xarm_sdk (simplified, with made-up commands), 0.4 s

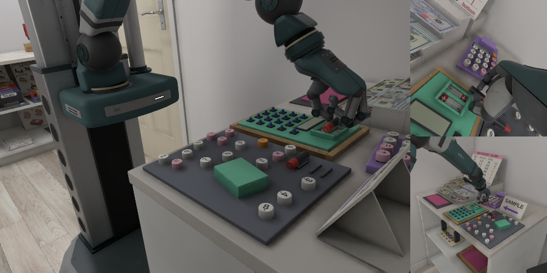R 653 148 826, -9 13 -99, 100 1 -9, 2, tips 18 34 106, 18 59 108, 6 44 65. Camera 880 -347 1041, -70 59 -40, 67 74 -7
arm.set_servo_cartesian([653.2, 148.3, 826.4, -174.8, -7.4, 90.2])
arm.set_gripper_position(20)
arm.move_thumb(18.0, 34.1, 106.3)
arm.move_index(18.2, 59.0, 107.7)
arm.move_middle(6.3, 43.9, 65.0)

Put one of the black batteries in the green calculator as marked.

arm.set_servo_cartesian([641.7, 184.9, 816.3, -174.7, -9.5, 90.1])
arm.set_gripper_position(0)
arm.move_thumb(18.0, 36.9, 104.5)
arm.move_index(18.9, 55.8, 106.2)
arm.move_middle(6.3, 43.9, 64.8)
